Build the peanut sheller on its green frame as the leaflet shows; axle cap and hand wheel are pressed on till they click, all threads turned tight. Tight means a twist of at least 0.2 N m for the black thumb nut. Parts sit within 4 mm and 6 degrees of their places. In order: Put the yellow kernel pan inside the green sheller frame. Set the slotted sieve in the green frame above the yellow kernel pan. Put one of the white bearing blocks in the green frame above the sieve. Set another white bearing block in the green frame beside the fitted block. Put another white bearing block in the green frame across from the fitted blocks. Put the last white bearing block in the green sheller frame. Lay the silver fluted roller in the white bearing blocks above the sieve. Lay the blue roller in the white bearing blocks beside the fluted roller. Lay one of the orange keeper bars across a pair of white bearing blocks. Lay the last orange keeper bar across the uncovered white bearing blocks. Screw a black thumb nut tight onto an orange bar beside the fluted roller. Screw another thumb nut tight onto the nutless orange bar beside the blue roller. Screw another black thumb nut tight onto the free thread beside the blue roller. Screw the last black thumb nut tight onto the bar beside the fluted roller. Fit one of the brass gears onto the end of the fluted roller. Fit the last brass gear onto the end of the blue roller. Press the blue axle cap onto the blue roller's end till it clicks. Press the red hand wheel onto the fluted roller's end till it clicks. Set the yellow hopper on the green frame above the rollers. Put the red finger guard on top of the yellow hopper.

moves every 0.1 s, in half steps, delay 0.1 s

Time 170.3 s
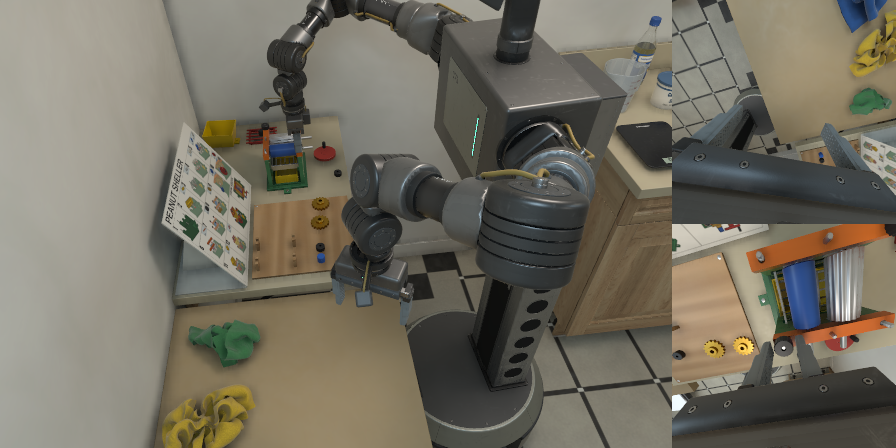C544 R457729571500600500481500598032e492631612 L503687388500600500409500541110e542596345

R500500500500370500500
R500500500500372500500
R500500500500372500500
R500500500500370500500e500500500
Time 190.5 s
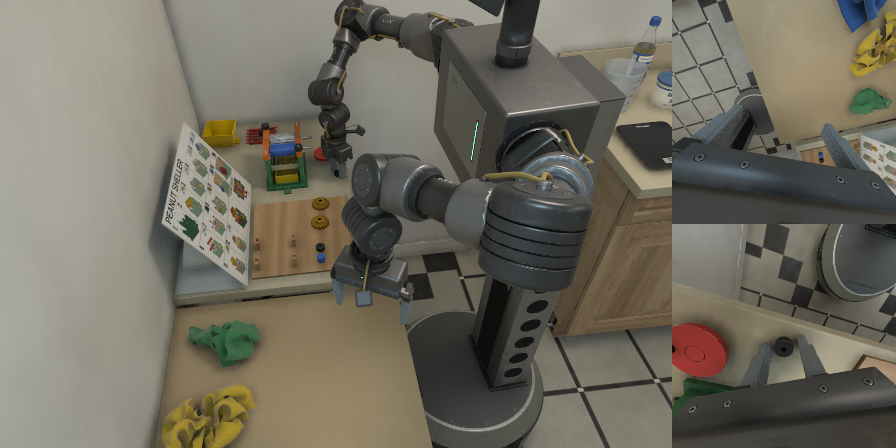C544 R486764580500600500557500418037e505655624 L503687388500600500409500541110e543597346

hold
hold
hold
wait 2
R497474499500496500500
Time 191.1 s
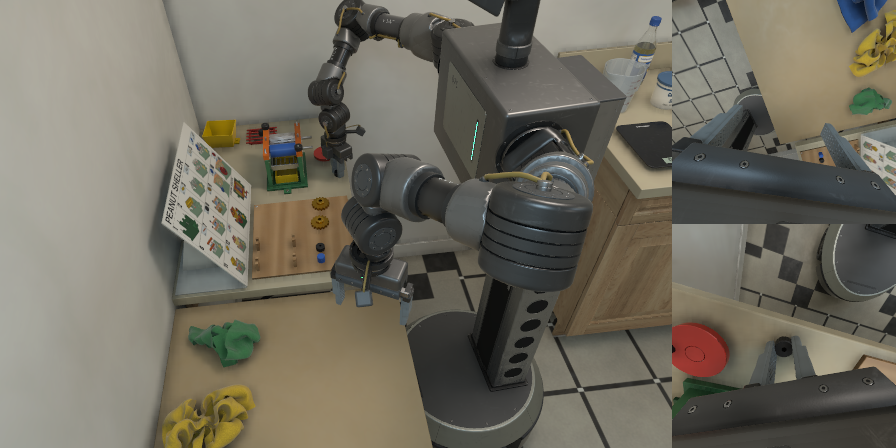C544 R486764580500600500557500418022e505655624 L503687388500600500409500541110e543597346

R495446499500492500500
R490414499500482500500e508450509
R486392497502470499500
R478378494502460499500
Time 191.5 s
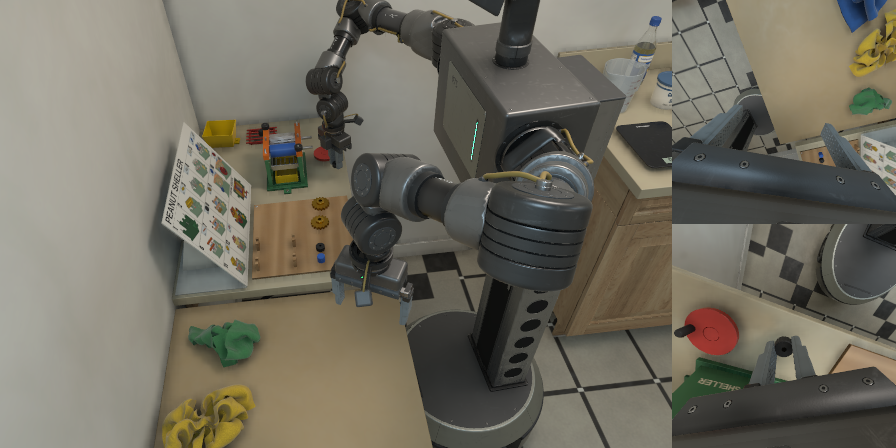C544 R484752580500600499564500423022e507650625 L503687388500600500409500541110e543597346

R471378494502452499500
R458396492500442500500
R450420490500432500500
R452450489502422499500
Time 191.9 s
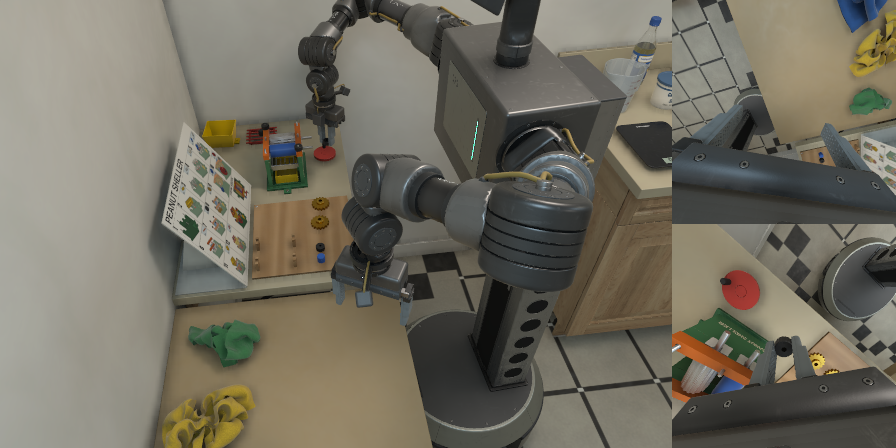C544 R479731579500600500584500445022e508639626 L503687388500600500409500541110e543597346

R460470491502414499500e474474480
R463484492500410500500e477480481
R463486492500408500500e479482480
R463490492501408502500e479490480
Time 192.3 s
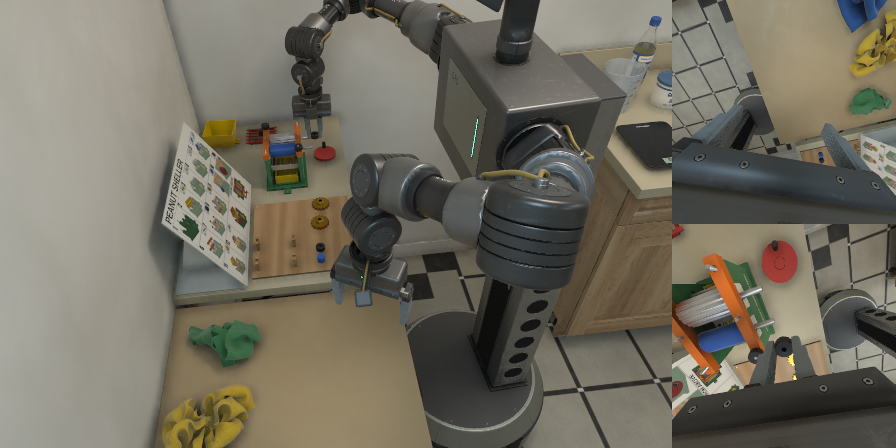C544 R469723576500600500600500508022e503633623 L503687388500600500409500541110e543596345

R460490491501408502500e479488480
R455492492500410500500
R453498491500410500500
R443498487500408500500
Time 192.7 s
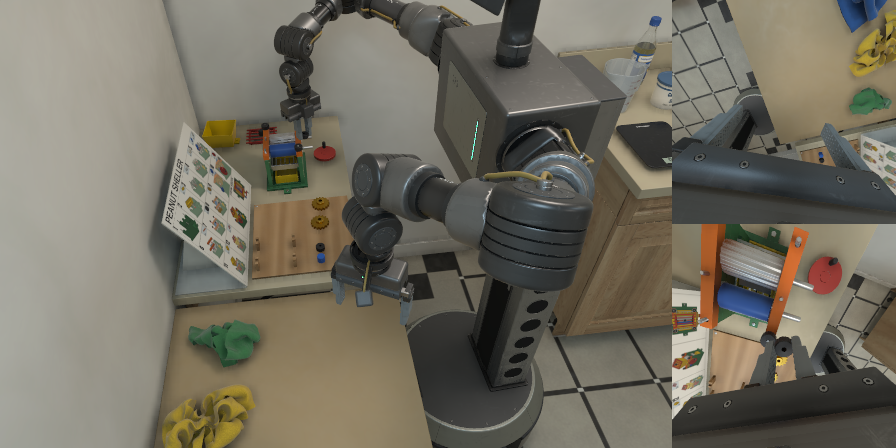C544 R462722575500600500581500559022e499631618 L503687388499600500409500541110e543597346

R436500487500408500500
R434500486500408500500e464484459
R437500488501408502500
R443498487499408503500
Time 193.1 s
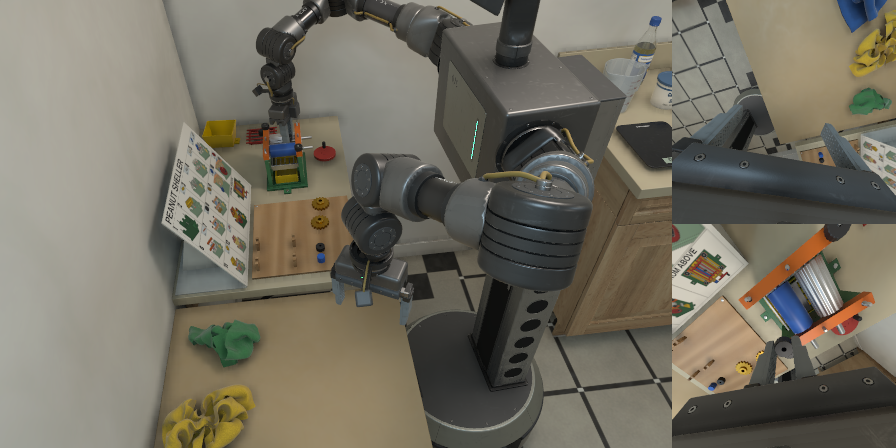C544 R449722572500600500522500598022e491629610 L503687388500600500409500541110e543597346

R452498489500408500500
R458498492500408500500
R464500494501410502500
R471500494500412500500
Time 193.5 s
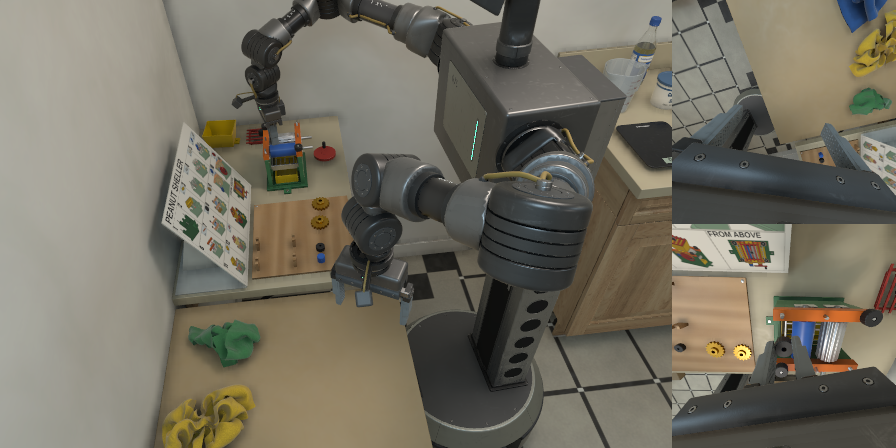C544 R439721570500600500460500591022e486627602 L503687388500600500409500541110e543597346

R479500496500416500500
R481500495500424500500
R482504497500438500500e489506486
R482512497500458500500
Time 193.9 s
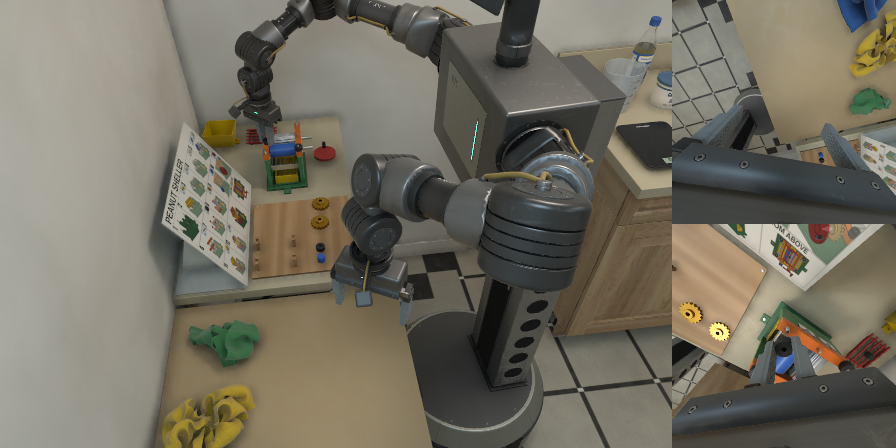C544 R435721570500600500421500561022e483626598 L503687388500600500409500541110e543597346

R487520498500476500500
R493516500
R497506499
hold
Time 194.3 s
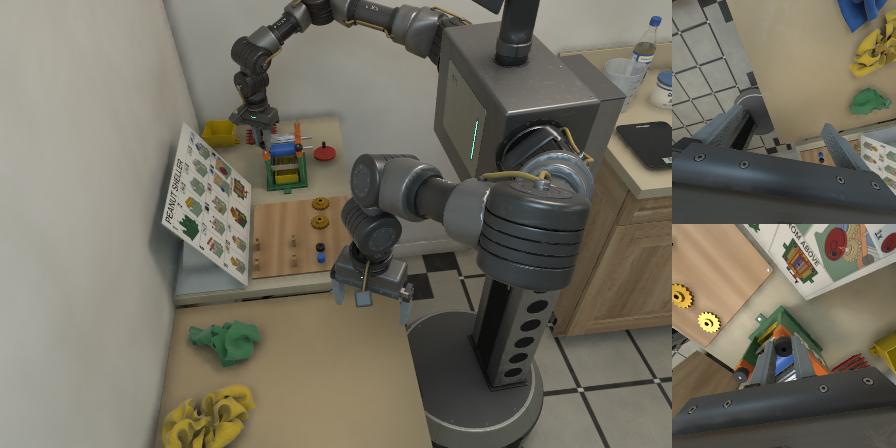C544 R432725569500600500410500543022e481628595 L503687388500600500409500541110e543597346

hold
hold
R500508500
R500518500
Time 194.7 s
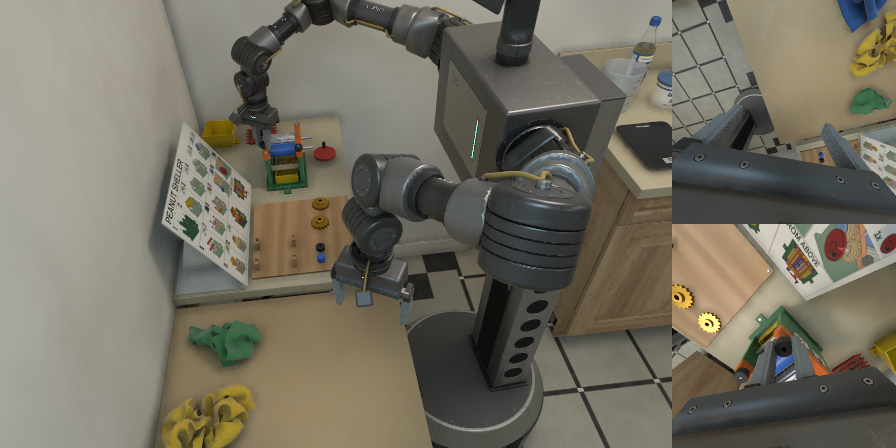C544 R432724569500600500410500543022e481628595 L503687388500600500409500541110e543597346

R502522499
R500520500
R500514500
hold
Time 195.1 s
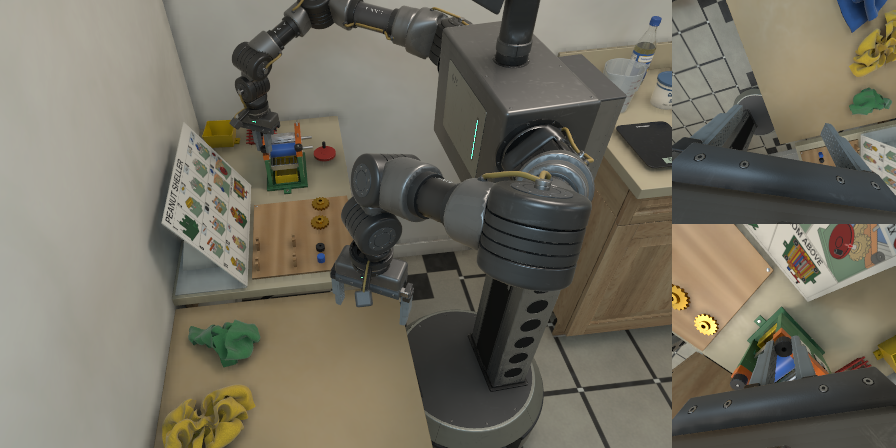C544 R432729569500600500410500543022e480631595 L503687388500600500409500541110e543597346

R500500500
hold
hold
R500500500500548500500
R500500500498596501500
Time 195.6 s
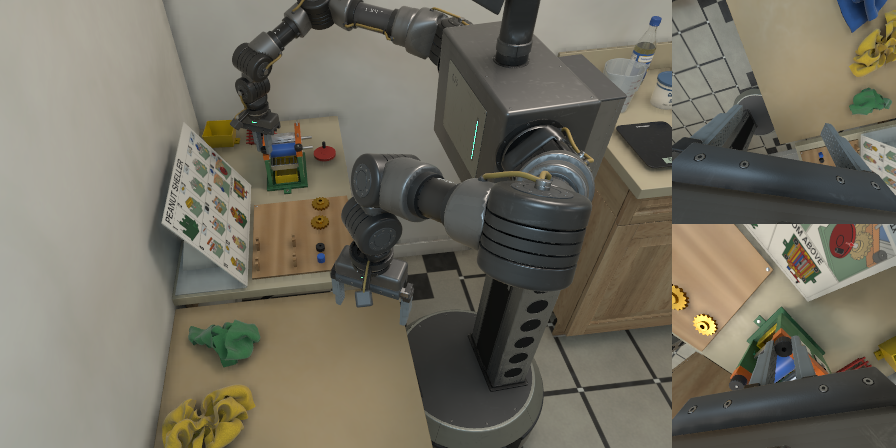C544 R432729569500600500410500545022e480631595 L503687388500600500409500541110e543597346

R500500500498622501500
R500500500500622500500
R500500500500624500500
R500500500500624500500
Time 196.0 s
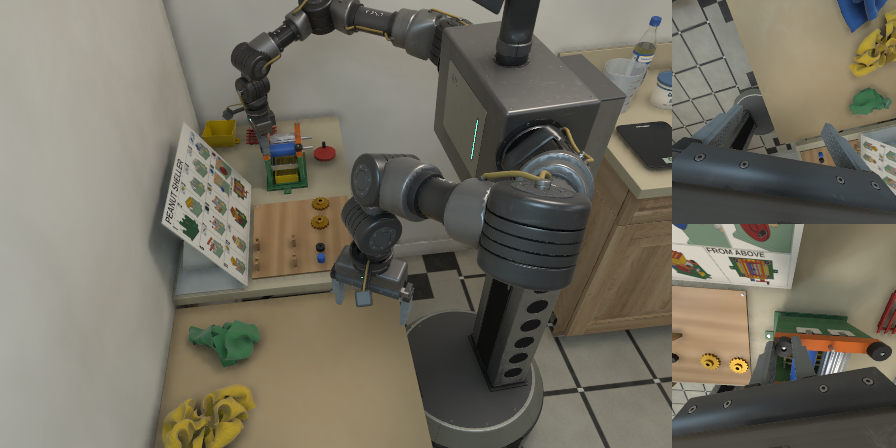C544 R432729569500600500472500596022e481635596 L503687388500600500409500541110e543597346

R500500500500624500500e501506506
R500500500500626500500
R500500500500626500500e500496500
R500500500500624500500
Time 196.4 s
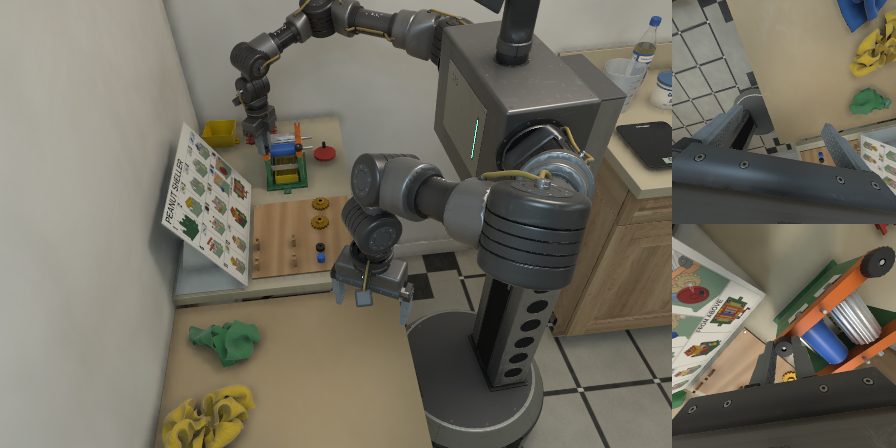C544 R432729569500600500546500589022e481638597 L503687388500600500409500541110e543597346

R500500500500624500500e500496500
R500500500500624500500e500496500
R500500500500622500500e500496500
R500500500500624500500e500500500
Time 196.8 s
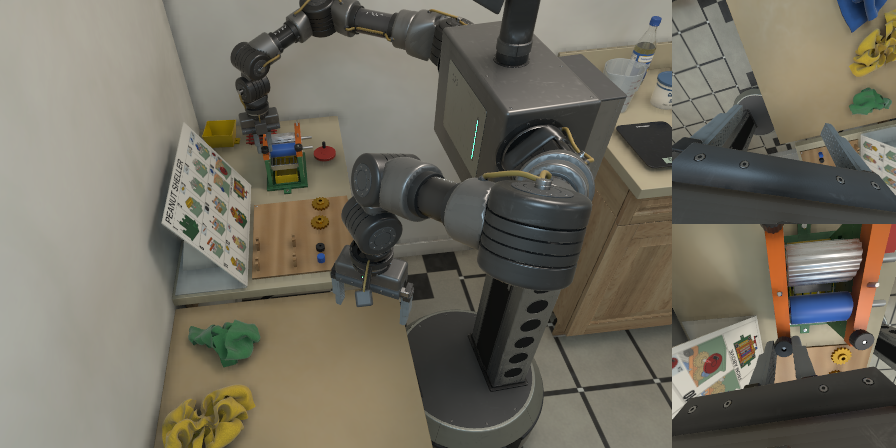C544 R432729569500600500597500523022e481637597 L503687388500600500409500541110e543597346

R500500500500626500500e500496500
R500500500500626500500
R500500500500624500500e501504502
R500500500500624500500e500496500
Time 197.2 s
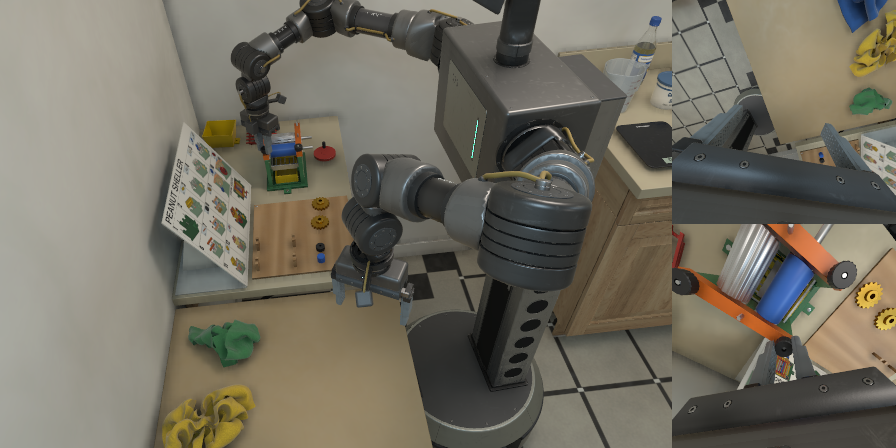C544 R432729569500600500574500433022e481638597 L503687388500600500409500541110e543597346

R500500500500624500500
R500500500500626500500e500498500
R500500500500626500500
R500500500500616500500
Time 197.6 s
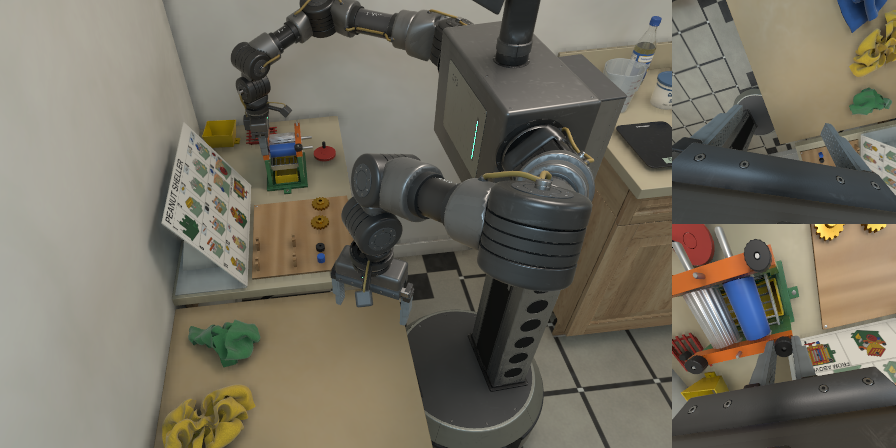C544 R432729569500600500496500400022e481638598 L503687388500600500409500541110e543597346

R500500500500576500500
hold
R500500500500506500500
hold
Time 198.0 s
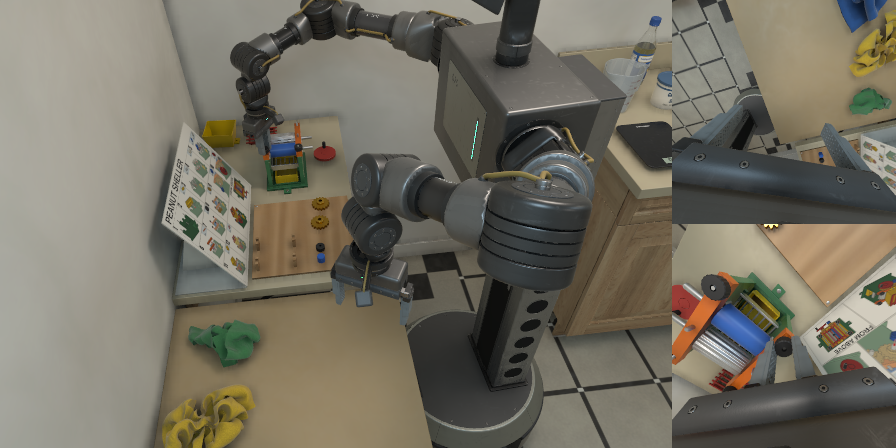C544 R432729569500600500454500411022e481640598 L503687388500600500409500541110e543597346

hold
R500500500500496500510e499490498
R500500500500486500500
R500500500500446500500
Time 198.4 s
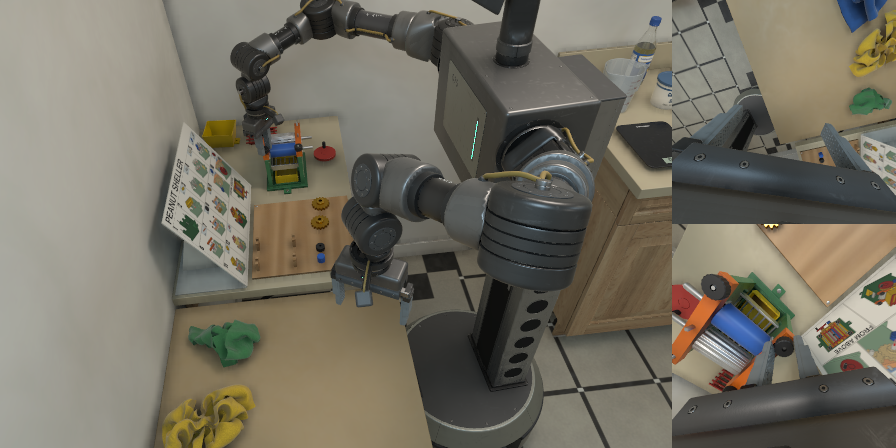C544 R432729569500600500455500411032e481639598 L503687388500600500409500541110e543597346

R500498500500402500500
R500498500500376500500
R500500500500372500500e498478492
R500500500500370500500
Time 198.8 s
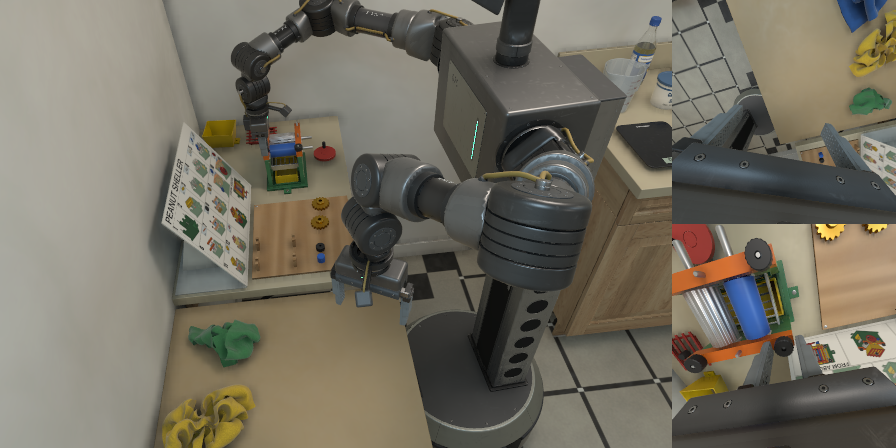C544 R432729569500600500508500400032e481637597 L503687388500600500409500541110e543597346

R500500500500372500500
R500498500500372500500
R500500500500370500500
R500500500500370500500e499494498
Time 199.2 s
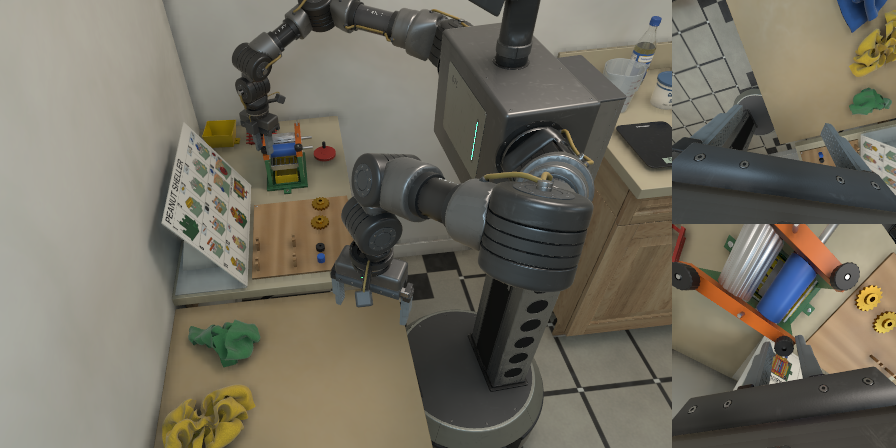C544 R432729569500600500583500444032e480633596 L503687388500600500409500541110e543597346

R500500500500372500500
R500500500501372502500e502502503
R500500500501372502500
R501500502500372500500e501508506
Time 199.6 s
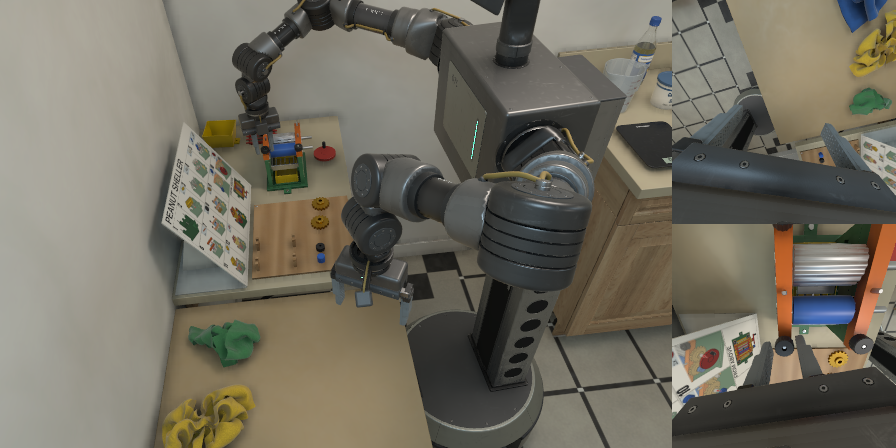C544 R432729569500600500591500540032e480632595 L503687388500600500409500541110e543597346

R500496500500372500500
R501500502500372500500e500502500
R500502500500370500500e500502500
R500500500500372500500e501504502
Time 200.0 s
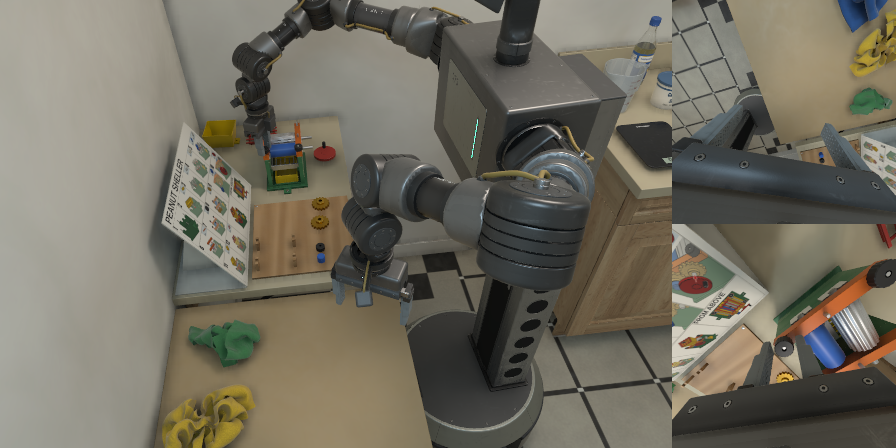C544 R432729569500600500526500596032e480632595 L503687388500600500409500541110e543597345

R500498500500372500500
R502500499500372500500e500502500
R500498500500372500500
R501500502500372500500e500500500
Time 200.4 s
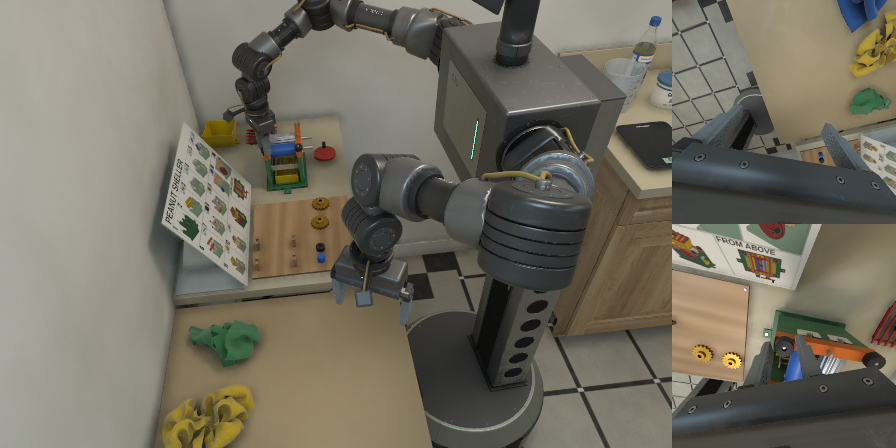C544 R432729569500600500441500581032e480632595 L503687388500600500409500541110e543597346

R500500500500372500500e501500502
R500500500500372500500
R500500500500380500500
R500500500500420500500
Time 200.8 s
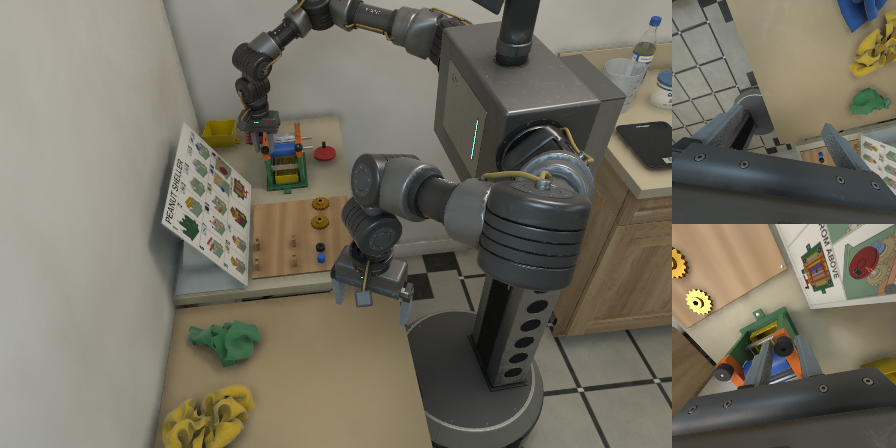C544 R432729569500600500400500505032e480632595 L503687388500600500409500541110e543597346

hold
R502500499500494500500
hold
hold
R500500500500504500468
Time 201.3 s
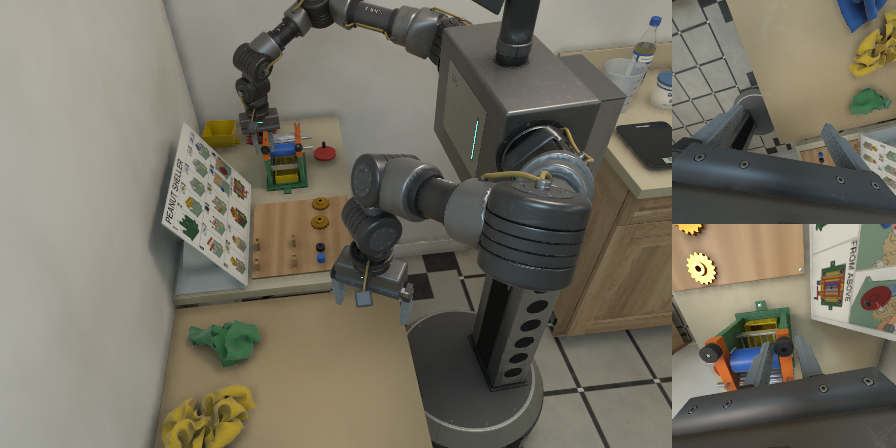C544 R432729569500600500402500481032e480630595 L503687388500600500409500541110e543597346

R500500500500516500500
R500500500500556500500
R500500500500598500500
R500500500500622500500
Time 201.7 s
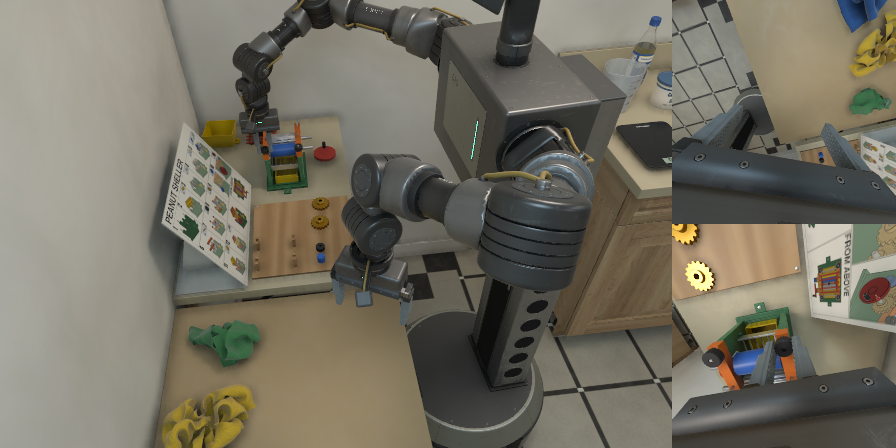C544 R432729569500600500400500496023e480631595 L503687388500600500409500541110e543597346

R500500500500628500500
R500500500500628500500
R500500500500628500500
R500500500500630500500e502514508
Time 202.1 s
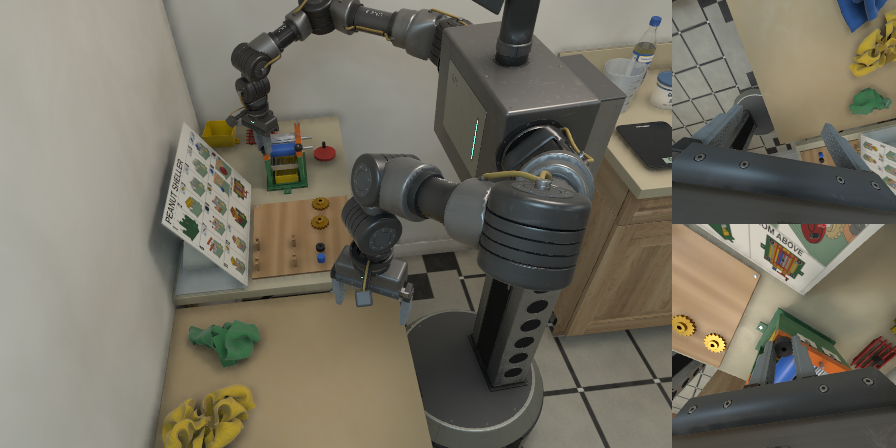C544 R432729569500600500432500573023e481636597 L503687388500600500409500541110e543597346

R500500500498628501500e503506505
R500500500500628500500e500500504
R500500500500630500500e500498504
R500500500500630500500e500498504
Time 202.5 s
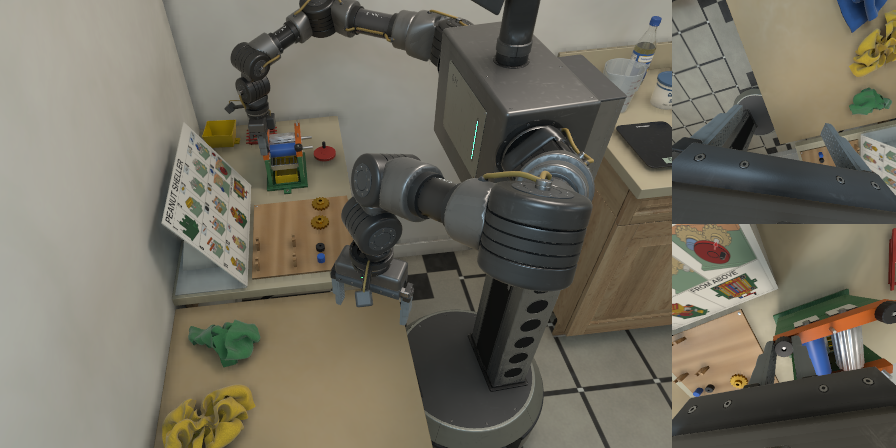C544 R432729569500600500514500599023e481638597 L503687388500600500409500541110e543597346

R500500500500628500500e500500500
R500500500500626500500e500498500
R500500500500628500500e500498500
R500500500500630500500
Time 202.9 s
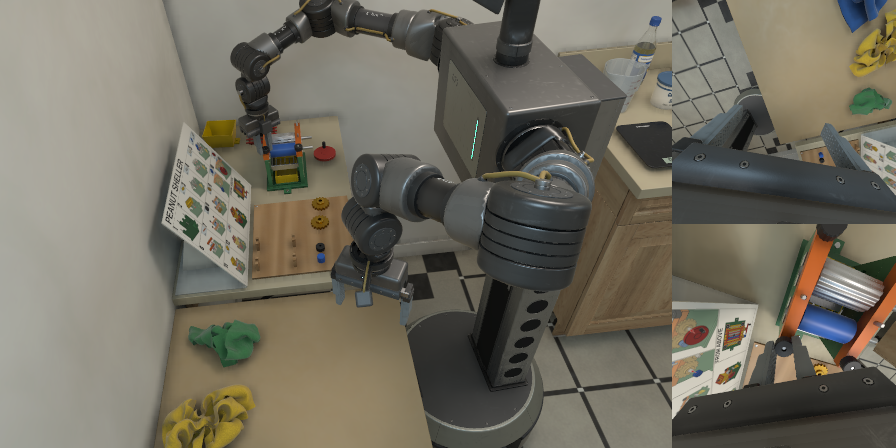C544 R432729569500600500586500551023e481638597 L503687388500600500409500541110e543597346

R500500500500630500500e500500500
R500500500500628500500
R500500500500628500500e500494500
R500500500500630500500
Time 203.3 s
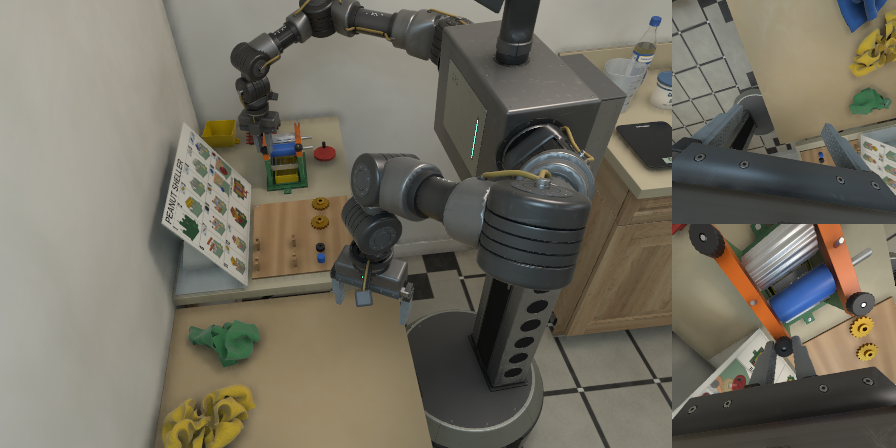C544 R432729569500600500594500465023e481638597 L503687388500600500409500541110e543596346

R500500500500628500500e501498502
R500500500500630500500e500500504
R500500500500628500500e500496500
R500500500500628500500
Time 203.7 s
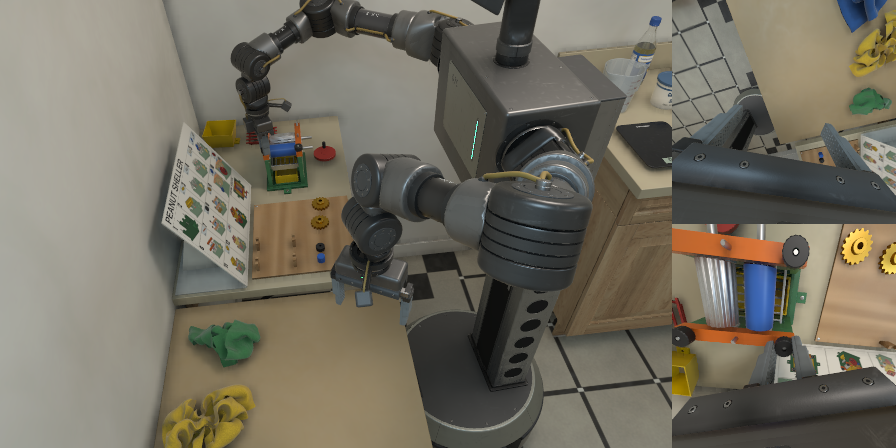C544 R432729569500600500530500405023e481638597 L503687388500600500409500541110e543597346

R500500500500620500500e501506502
R500500500500580500500
R500498500500532500500
R500498500500506500500
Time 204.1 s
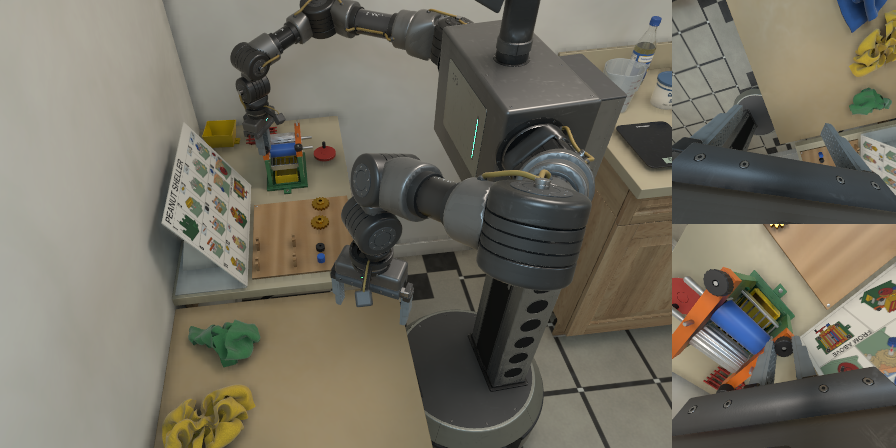C544 R432729569500600500456500410023e481639598 L503687388500600500409500541110e543596345

hold
hold
R500498500500496500510
R500498500500486500509
